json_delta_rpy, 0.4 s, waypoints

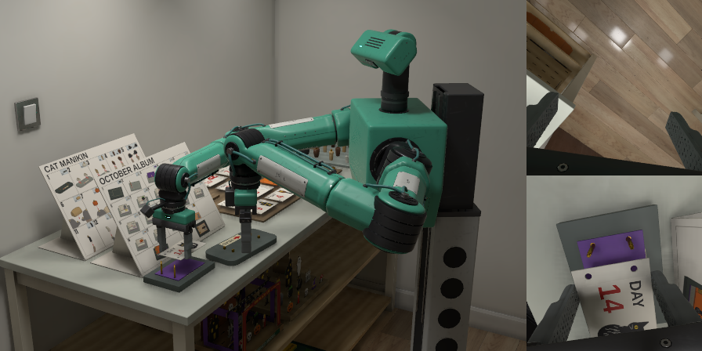R 651 116 84, 0 0 -100, 85 -52 0, 73. L 457 407 251, 0 0 -100, 0 100 0, 110. Base. Camera 453 1839 876, -2 -95 -32, -100 2 0

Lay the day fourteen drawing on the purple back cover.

{"right": {"position": {"x": 4.6, "y": 5.1, "z": 0.0}, "rotation": {"roll": 0.5, "pitch": 0.0, "yaw": 0.0}, "grip": 0.63}, "left": {"position": {"x": 0.1, "y": -0.5, "z": 0.2}}, "base": {"forward": 0.1, "left": 0.0, "turn_left": 0.0}}
